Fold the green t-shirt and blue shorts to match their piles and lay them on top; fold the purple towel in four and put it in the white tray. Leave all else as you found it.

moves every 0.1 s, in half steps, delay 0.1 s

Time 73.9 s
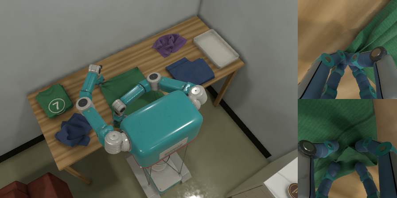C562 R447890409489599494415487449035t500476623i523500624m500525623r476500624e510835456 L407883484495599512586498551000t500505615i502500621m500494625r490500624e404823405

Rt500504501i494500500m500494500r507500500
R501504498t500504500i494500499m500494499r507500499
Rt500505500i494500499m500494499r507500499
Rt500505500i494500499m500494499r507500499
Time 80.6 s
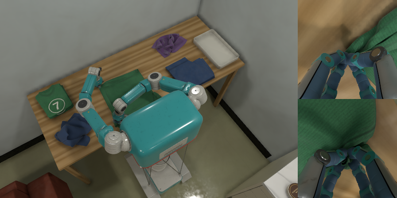C562 R445888408484598490416481450002t500493623i507500624m500508624r489500622e511836457 L405888482493599513586499551000t500505615i501500621m500494625r490500624e403825403

L503496499500500500500
L501498498
hold
hold
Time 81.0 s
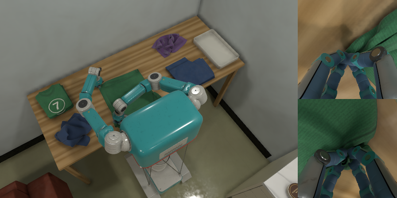C562 R445888408483598490416481450002t500493623i507500624m500508624r489500622e511836457 L405888482493599512586500551000t500505615i501500621m500494625r490500624e404825404

hold
Rt500532471i456500450m500457452r539500460 L501496498
Rt500522482i466500467m500467469r530500474
Rt500499496i491500490m500493491r506500494
Rt500481500i518500499m500517499r485500501
Rt500478501i522500499m500521500r481500502
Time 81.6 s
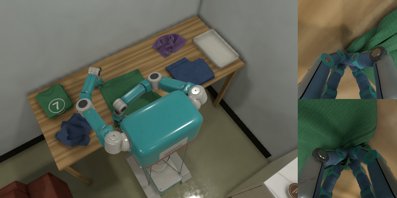C562 R445888408483598490416481450006t500491622i509500623m500510622r488500621e511836457 L405888482493599512586500551000t500505615i501500621m500494625r490500624e404825404

Rt500479501i524500500m500523501r480500502
Rt500492501i512500501m500511501r490500501
Rt500499500i504500500m500503500r498500500
Ri499500500
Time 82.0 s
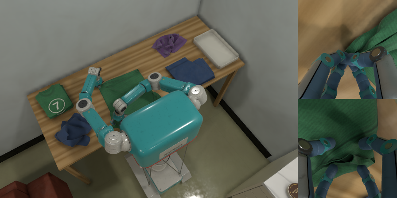C562 R445888408483598490416480450047t500470623i530500623m500530623r470500623e511836457 L405888482493599512586500551000t500505615i501500621m500494625r490500624e404825404

Ri499500500
Rt500501500
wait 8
R503490499
R504482500
R504472500
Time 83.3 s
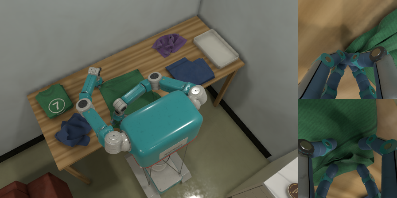C562 R445887408483598490416480450045t500471623i529500623m500529623r471500623e511836457 L405888482493599512586500551000t500505615i501500621m500494625r490500624e404825404

R505466503501500498500
R507462504
R508462502501500498500
R506462501
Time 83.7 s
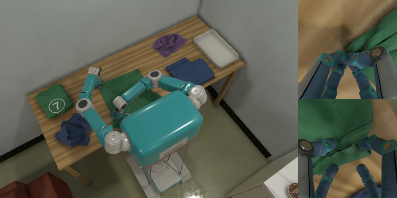C562 R447880409484598490416481450045t500471623i529500623m500529623r471500623e511833459 L405888482493599512586500551000t500505615i501500621m500494625r490500624e404825404

R506464501501500498500
R506470501
R504478500503500499500
hold
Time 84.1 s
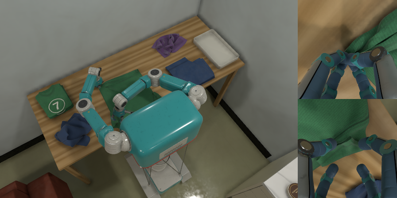C562 R448874409485598491416482449045t500471623i529500623m500529623r471500623e510829460 L405888482493599512586500551000t500505615i501500621m500494625r490500624e404825404

R501494498
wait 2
Li464500458m500543449r546500450
Lt500493495i474500474m500533466r536500467
Lt500510504i500500495m500508489r511500489
Lt500522508i524500502m500481498r484500498
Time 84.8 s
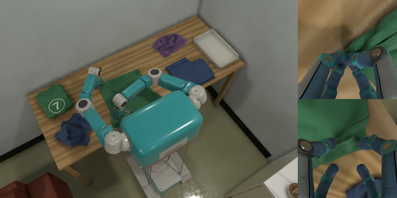C562 R448873409485599492416483449045t500471623i529500623m500529623r471500623e510828460 L405888482493599512586500551000t500505615i502500621m500494625r490500625e404825404

Lt500524508i529500503m500477499r480500499
Li527500504m500475501r478500501
Lt500506502i513500502m500487501r488500501
Lt500501500i504500500m500496500r497500500
